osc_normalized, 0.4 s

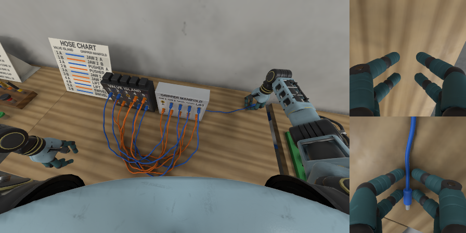R 536 -461 865, 0 0 -100, 93 36 0, 10, tips 19 -12 131, 19 13 131, -19 14 131, -19 -15 131. L 225 455 932, 1 0 -100, -100 8 -1, 23, tips 19 20 131, 19 -19 131, -19 -19 131, -19 19 131. Base. Head 0 60. Camera 118 1 1445, 51 0 -86, 0 -100 0

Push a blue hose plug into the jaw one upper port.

[-0.003, 0.001, -0.003, -0.003, 0.005, -0.002, 1.00, 0.000, 0.101, -0.057, 0.000, -0.161, -0.092, 0.000, -0.160, -0.090, 0.000, 0.166, -0.090, 0.000, 0.002, -0.001, 0.000, 0.000, 0.000, 0.59, 0.000, 0.000, 0.000, 0.000, 0.000, 0.000, 0.000, 0.000, 0.000, 0.000, 0.000, 0.000, 0.000, 0.000, 0.000, 0.000, 0.000]
